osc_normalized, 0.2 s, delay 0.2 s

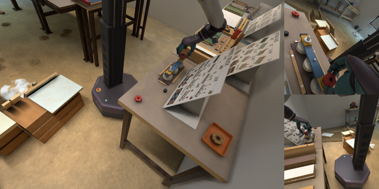R 433 187 924, 0 0 -100, -64 -77 0, 31, tips 16 22 124, 24 68 125, 6 69 125, -10 40 64, -21 39 58. Base. Camera 794 -542 1412, -40 48 -78, 61 77 17

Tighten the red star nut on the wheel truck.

[-0.003, 0.003, -0.004, 0.005, -0.004, -0.632, 0.66, 0.000, 0.000, 0.000, 0.000, 0.000, 0.000, 0.000, 0.000, 0.000, 0.000, -0.001, -0.010, 0.000, 0.000, -0.007, 0.000, 0.000, 0.000]
